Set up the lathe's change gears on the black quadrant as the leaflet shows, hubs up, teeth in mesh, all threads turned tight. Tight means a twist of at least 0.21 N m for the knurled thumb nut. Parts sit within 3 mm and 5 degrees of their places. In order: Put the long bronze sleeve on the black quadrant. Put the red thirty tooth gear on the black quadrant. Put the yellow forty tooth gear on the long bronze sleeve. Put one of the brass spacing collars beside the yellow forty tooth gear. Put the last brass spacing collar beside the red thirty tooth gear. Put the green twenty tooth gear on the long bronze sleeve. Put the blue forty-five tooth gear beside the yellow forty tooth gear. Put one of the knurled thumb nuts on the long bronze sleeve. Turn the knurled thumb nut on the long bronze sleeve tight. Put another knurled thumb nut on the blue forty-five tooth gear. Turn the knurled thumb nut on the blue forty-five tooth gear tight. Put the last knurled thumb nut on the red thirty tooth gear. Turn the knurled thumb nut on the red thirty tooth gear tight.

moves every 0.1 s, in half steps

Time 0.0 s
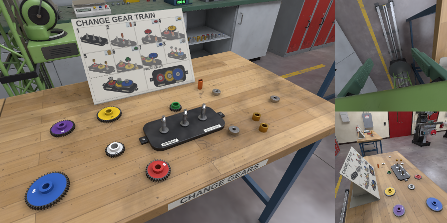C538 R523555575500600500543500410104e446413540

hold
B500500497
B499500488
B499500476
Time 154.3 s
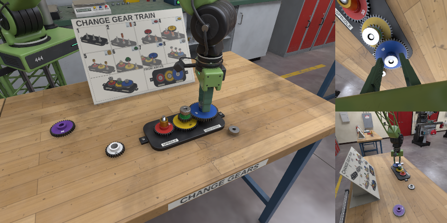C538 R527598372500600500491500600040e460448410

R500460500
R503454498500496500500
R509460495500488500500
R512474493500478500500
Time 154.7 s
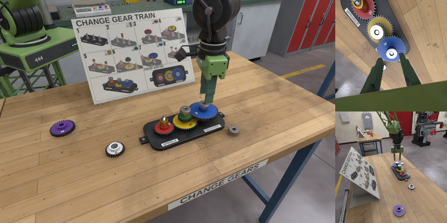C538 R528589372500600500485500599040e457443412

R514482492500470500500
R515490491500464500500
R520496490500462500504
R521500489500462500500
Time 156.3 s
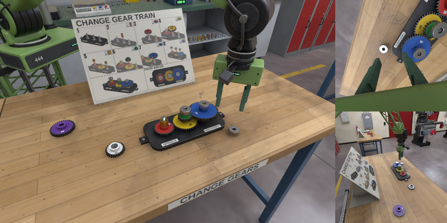C538 R543591363500600500406500535053e465455408

R515516491500464500500
R514516492500464500500
R514518492500464500500
R513518494500462500500
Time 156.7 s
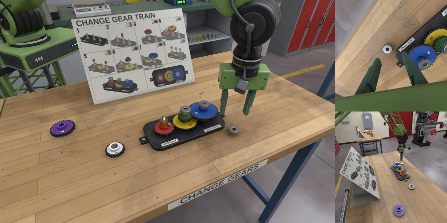C538 R546595361500600500400500504053e467460406

R510518494499462498500
R509520495500464500500
R507520496500464500500
R507522496500464500500
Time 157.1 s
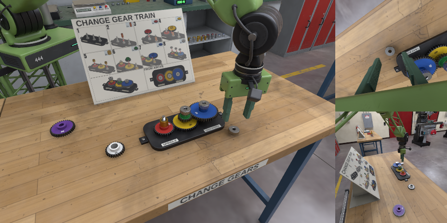C538 R548600360500600500403500477053e469464405

R505522497500464500500
R503522498500468500500
R502522499500474500500
R500514500500486500500
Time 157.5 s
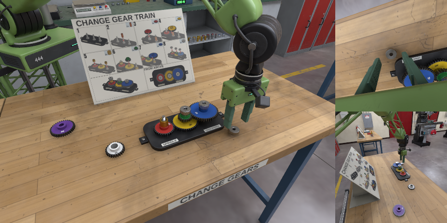C538 R549604360500600500410500456053e471467404

R500506500
hold
hold
R500514500500500500491
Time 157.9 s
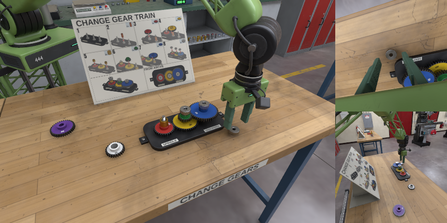C538 R549605360500600500410500456053e471468404

R500526500500500500488
R500532500
R500530500
R500524500
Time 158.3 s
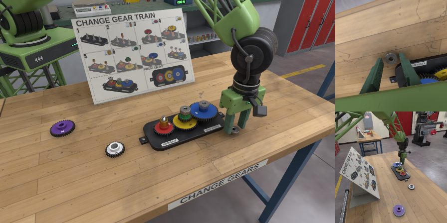C538 R549611360500600500410500456041e473471403

R500520500
hold
R500502500
R500500500500500500460
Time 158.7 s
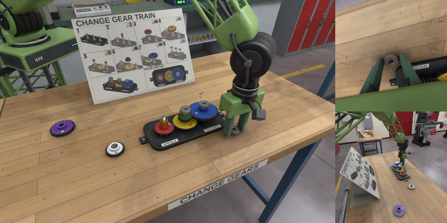C538 R549613360500600500410500456041e474473403

R500500500500500500460
R500500500500500500461
hold
hold
hold
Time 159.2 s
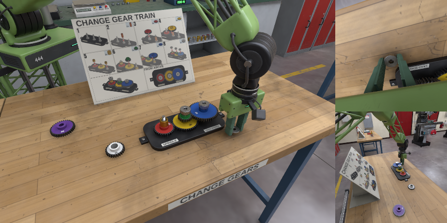C538 R549613360500600500410500456030e474473403

R500484500
R499468498500496500500
R493446500499482498500
R483434499500464500500
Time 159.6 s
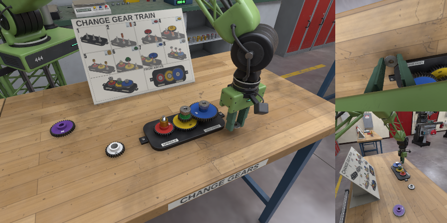C538 R548608360500600500411500453030e472468403

R457434498500446500500
R429448499500434500500
R412464498500428500500
R405472498501428502500
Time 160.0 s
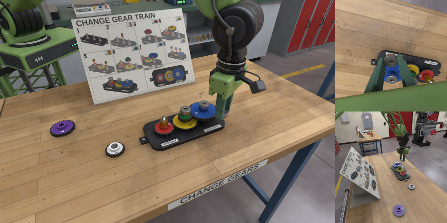C538 R535595359501600500444500417030e462454404

R404480496501428502500
R405480498501428502500
R403478499499428503500
R405482498499428503500
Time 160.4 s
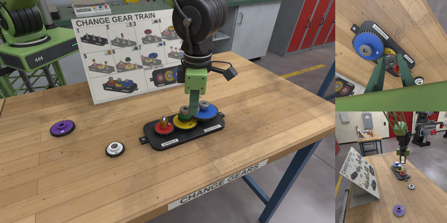C538 R514591359500600500494500400030e450442403

R409490497500428500500
R418502496500430500500
R442512498501440502500
R469520500501454502500
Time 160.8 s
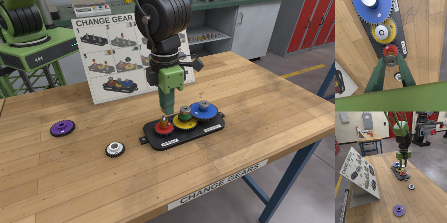C538 R497591358500600500543500410030e442435401

R488518500501474502500
R496506500498490501500
hold
hold
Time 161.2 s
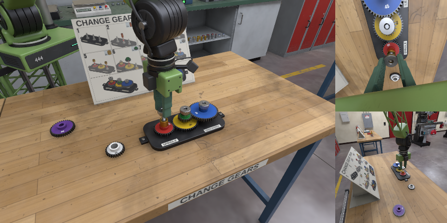C538 R496593358500600500554500416030e442436400

R502508499500486500500
R500514500500474500500
R500514500500472500500
R500512500500476500500
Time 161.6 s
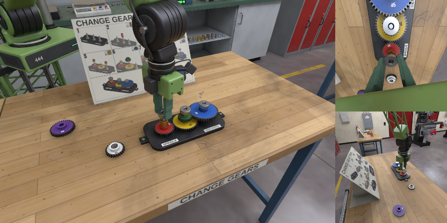C538 R496595358500600500565500424030e443438399

R500510500
R500508500500496500500
hold
R500504500
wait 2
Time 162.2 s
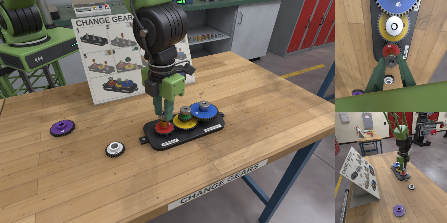C538 R496596358500600500570500429030e444438399

R500504500500534500500
R500504500500568500500
R500504500500582500500
R500504500500584500500
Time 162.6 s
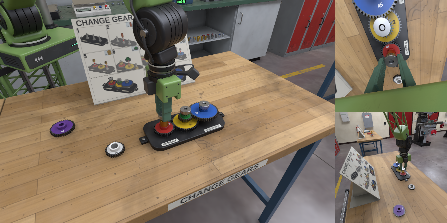C538 R496596358500600500545500410030e444438399

R500504500500584500500
R500502500500584500500
R500502500500584500500
R500502500499584498500
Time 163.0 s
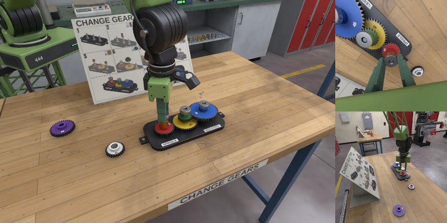C538 R496596358499600500477500403030e444438399

R500502500499584498500
R500502500500582500500
R500502500500582500500
R500502500500582500500
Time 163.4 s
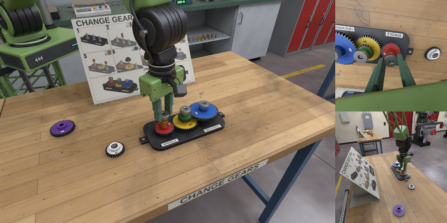C538 R496596358500600500425500434030e443438399

R500502500500582500500
R500502500500582500500
R500502500500584500500
R500502500500582500500
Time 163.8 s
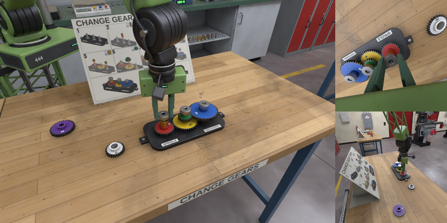C538 R496597358500600500401500489030e444438399

R500502500500582500500
R500502500500582500500
R500502500500582500500
R500502500500582500500
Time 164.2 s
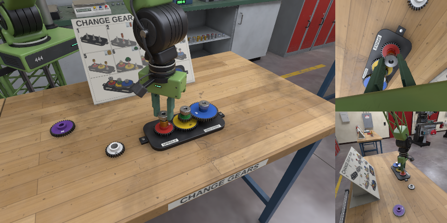C538 R496597358500600500409500541030e444439399

R500502500500582500500
R500502500500582500500
R500502500499582498500
R500502500499582498500
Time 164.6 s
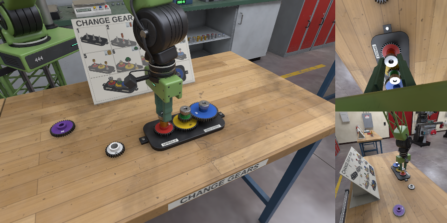C538 R496597358500600500456500590030e444438399

R500502500500582500500
R500502500500582500500
R500500500500582500500
R500500500500582500500
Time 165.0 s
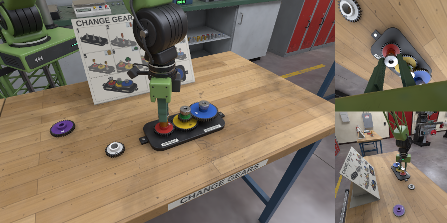C538 R496597358500600500515500599030e444439399

R500500500500566500510
R500500500500534500500
R500500500500510500500
hold
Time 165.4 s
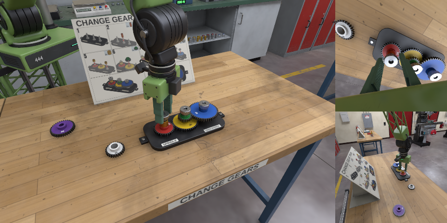C538 R496597358500600500545500589040e444439399

hold
hold
R500500500500466500500
R500500500500432500500
R500500500500420500500
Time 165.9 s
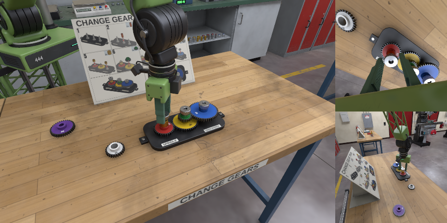C538 R496597358500600500522500598040e444439399

R500500500500420500500
R500500500500420500500
R500500500500418500500
R500500500500418500500
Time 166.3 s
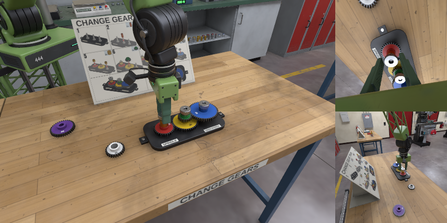C538 R496597358500600500470500595040e444439399

R500500500500420500500
R500500500500420500500
R500500500500420500500
R500500500500420500500
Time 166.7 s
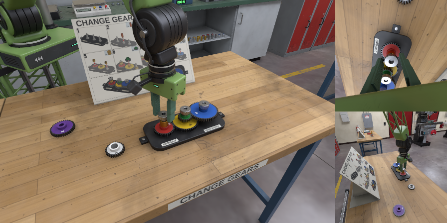C538 R496597358500600500421500561040e444438399

R500500500500420500500
R500500500500418500500
R500500500500418500500
R500500500500420500500
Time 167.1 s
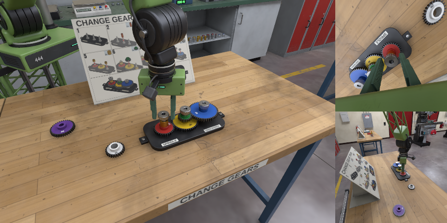C538 R496597358500600500400500497040e444438399

R500500500500420500500
R500500500500420500500
R500500500500420500500
R500500500500420500500
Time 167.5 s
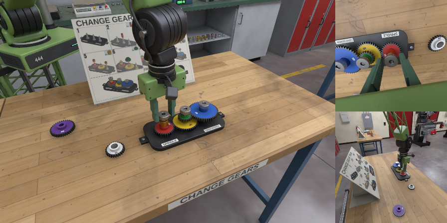C538 R496597358500600500419501442040e443438399

R500500500498418501500
R500500500498418501500
R500500500500420500500
R500500500500420500500
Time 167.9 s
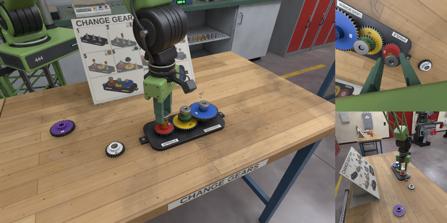C538 R496597358500600500467500406040e444438399

R500500500500418500500
R500500500500418500500
R500500500500416500500
R500500500500416500500
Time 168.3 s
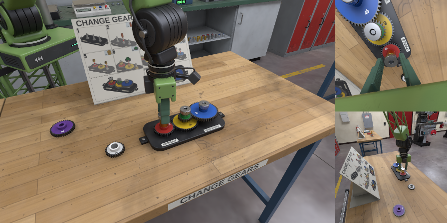C538 R496597358500600500527500404040e444438399

R500500500500416500500
R500500500500418500500
R500500500500418500500
R500500500498418501500
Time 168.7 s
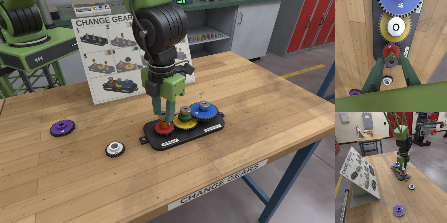C538 R496597358500600500573500432040e444439399

R500500500498420501500
R500500500500420500500
R500500500500420500500
R500500500500420500500
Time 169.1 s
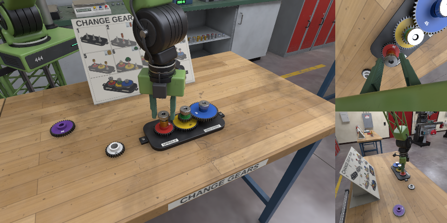C538 R496597358500600500600500493040e444439399

R501500502500420500500
R500500500500418500500
R500500500500418500500
R500500500500430500500
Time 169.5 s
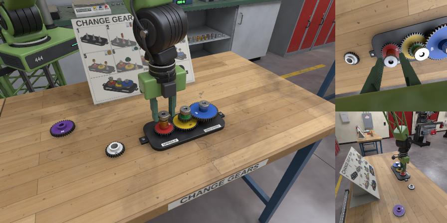C538 R496597358500600500586500551040e444438399

R500500500500460500500
hold
hold
R500500500500500500460
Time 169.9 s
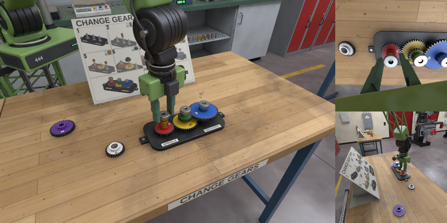C538 R496597358500600500576500565040e444438399

hold
hold
R500500500
hold
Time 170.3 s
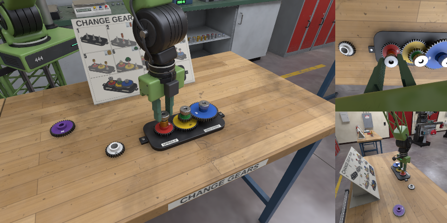C538 R496597358500600500575500566030e444439399

hold
R500500500500534500500
R500500500500568500500
R500500500500580500500
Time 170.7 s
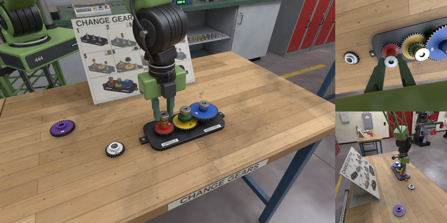C538 R496597358500600500592500539030e444439399

R500500500500580500500
R500500500500580500500
R500500500500582500500
R500500500500582500500
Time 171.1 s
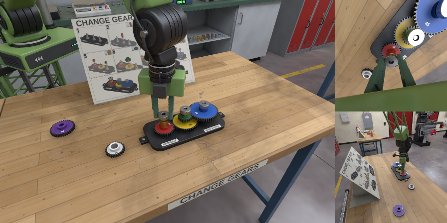C538 R496597358500600500599500487030e444439399

R500500500500580500500
R500500500500580500500
R500500500500582500500
R500500500500582500500
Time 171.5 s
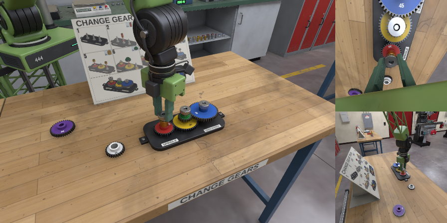C538 R496597358500600500569500427030e444439399

R500500500500582500500
R500500500500584500500
R500500500500584500500
R500500500500584500500
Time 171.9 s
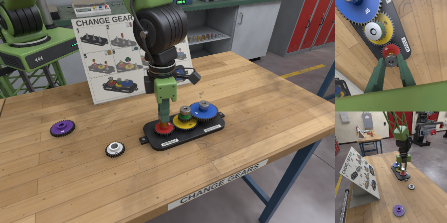C538 R496597358500600500514500401030e444439399

R500500500500584500500
R500500500500582500500
R500500500500580500500
R500500500500580500500
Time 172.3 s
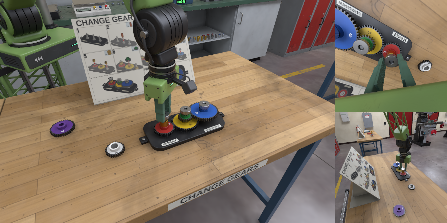C538 R496597358500600500461500408030e444439399

R500500500500582500500
R500500500500582500500
R500500500500580500500
R500500500500580500500
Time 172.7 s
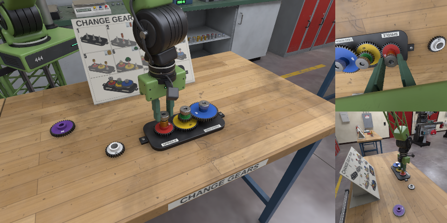C538 R496597358500600500412500453030e444439399

R500500500500582500500
R500500500500582500500
R500500500500580500500
R500500500500580500500
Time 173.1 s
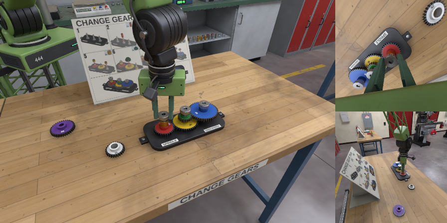C538 R496597358500600500401500511030e444439399

R501500502500580500500
R501500502500580500500
R500500500500582500500
R500500500500582500500
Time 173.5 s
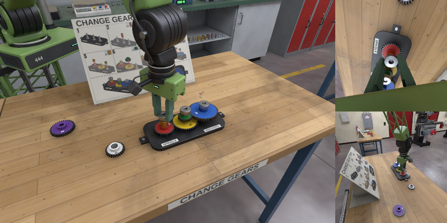C538 R496597358500600500420500560030e444439399

R500500500500580500500
R501500502500580500500
R501500502500582500500
R500500500500582500500
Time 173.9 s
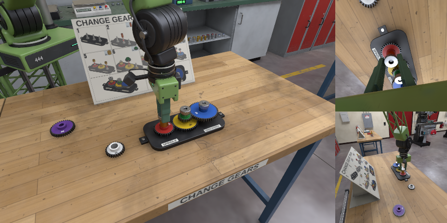C538 R496597358500600500476500597030e444439399

R500500500500580500500
R500500500500580500500
R501500502500580500500
R501500502500570500510
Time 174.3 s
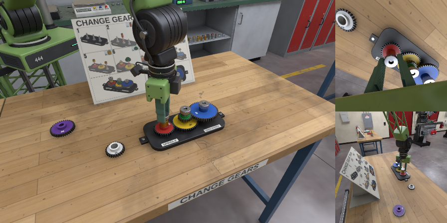C538 R496597358500600500534500594030e444439399

R500500500500542500500
hold
R500500500
hold
hold
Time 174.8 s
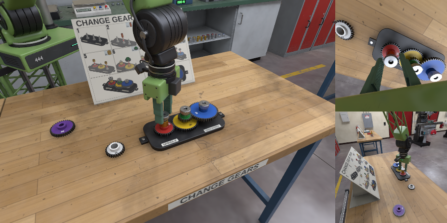C538 R496597358500600500545500590040e444439399

R500500500500466500500
R500500500500432500500
R500500500500420500500
R500500500500420500500
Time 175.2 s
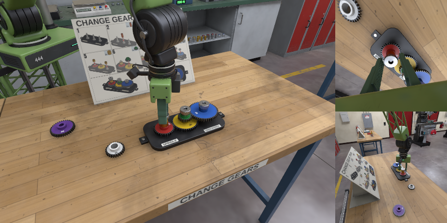C538 R496597358500600500499500600040e444439399

R500500500500420500500
R500500500500418500500
R500500500500418500500
R500500500500420500500
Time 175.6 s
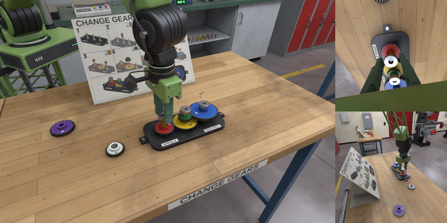C538 R496597358500600500442500582040e444439399

R500500500500420500500
R500500500500420500500
R500500500500420500500
R500500500500420500500
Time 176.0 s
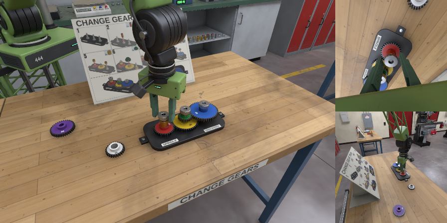C538 R496597358500600500406500535040e444439399

R500500500500418500500
R500500500500418500500
R500500500500420500500
R500500500500420500500
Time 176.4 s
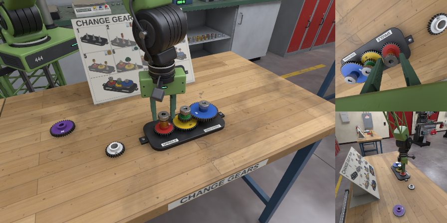C538 R496597358500600500403500476040e444439399

R500500500500420500500
R500500500500420500500
R500500500500418500500
R500500500500418500500
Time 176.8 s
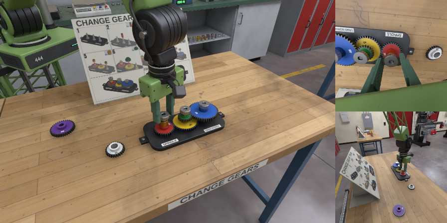C538 R496597358500600500434501425040e444439399

R500500500498420501500
R500500500498420501500
R500500500500420500500
R500500500500418500500
